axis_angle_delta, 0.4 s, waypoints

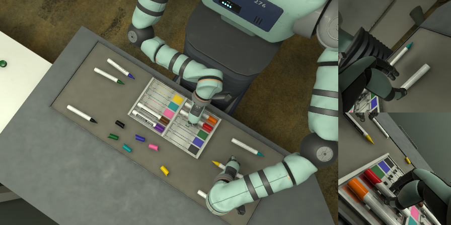R 362 45 851, 0 0 -100, 100 6 0, 10, tips 12 25 105, 17 49 105, 3 48 105. L 454 236 880, 0 0 -100, 100 7 0, 30, tips 13 -18 104, 18 -60 105, 4 -60 106. Base. Camera 560 63 1893, -16 -10 -98, -54 84 0

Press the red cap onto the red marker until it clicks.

right position: 0.0 0.0 -0.5; rotation: 0.98 -0.11 -0.19 0.1; gripper: 0.0; thumb: 0.0 0.3 -0.1; index: 0.0 -0.2 0.0; middle: 0.0 -0.2 0.0
left position: 0.0 0.0 0.0; gripper: 3.0; thumb: 0.0 0.0 0.0; index: 0.0 -0.1 0.0; middle: 0.0 0.0 0.0
base: 0.0 0.0 0.0
